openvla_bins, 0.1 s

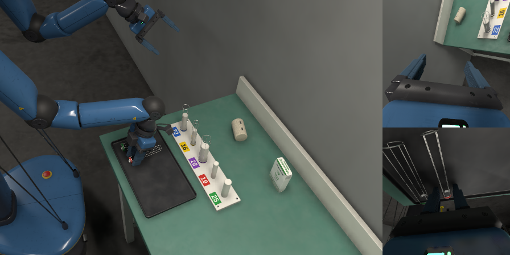R -194 102 1271, -35 72 60, 51 68 -52, 33. L -88 -301 1290, 69 50 52, -67 71 22, 94. Camera 1924, 8 -64 -76

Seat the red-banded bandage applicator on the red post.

128 128 128 128 127 128 49 128 128 128 128 128 128 255
